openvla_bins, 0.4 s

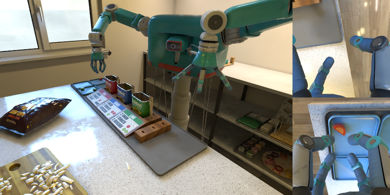R -319 -181 1246, -2 91 42, -17 41 -90, 32, tips 0 -23 123, 23 0 123, 0 23 123, -22 0 123. L 191 -39 658, -5 90 44, 33 -39 86, 40, tips 0 26 123, 95 0 110, 0 -26 123, -96 0 109. Base. Camera 449, 2 -91 -42

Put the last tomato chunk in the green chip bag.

132 139 135 128 129 126 65 128 128 128 128 128 128 128 128 128 128 128 128 128 128 128 128 128 128 80 128 128 128 128 128 128 128 128 128 128 128 128 128 128 128
